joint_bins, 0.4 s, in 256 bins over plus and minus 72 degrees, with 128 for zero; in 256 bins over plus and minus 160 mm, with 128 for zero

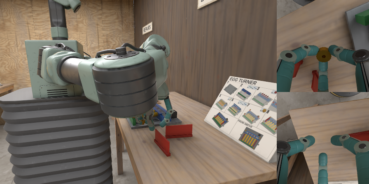R joints 79 66 -68 135 -130 126 151, 340 -298 164, 0 0 -100, 60 80 0, 34, tips 0 -25 147, 22 12 146, -22 13 146. L joints 70 10 -80 113 -152 129 151, 369 -24 66, 0 0 -100, -13 99 0, 20, tips 0 20 146, 15 -9 146, -16 -8 146. Torso joints 409. Base. Camera 171 -808 387, 22 95 -21, 97 -23 -2

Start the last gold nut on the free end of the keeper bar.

128 128 128 128 128 128 128 62 128 128 128 128 128 128 128 128 128 128 130 129 129 129 128 128 11 128 128 128 128 128 128 128 128 128 128 128 128 128
